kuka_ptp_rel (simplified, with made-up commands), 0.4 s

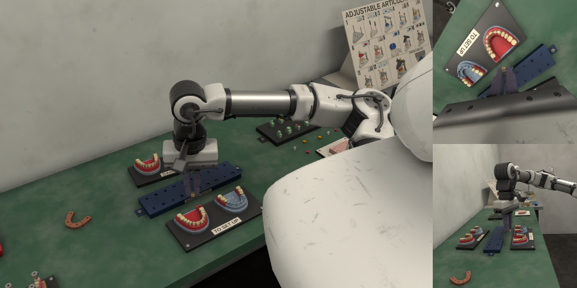R joints 39 102 -76 115 -74 97 -84, 638 152 62, 0 0 -100, 30 95 1, 7. Torso joints 459. Base. Camera -19 338 689, 75 -28 -60, -36 -93 -1

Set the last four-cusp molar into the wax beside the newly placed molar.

PTP_REL {A1 0.93, A2 -1.77, A3 1.44, A4 3.28, A5 -0.39, A6 1.44, A7 -13.75}
GRIP(0.0)
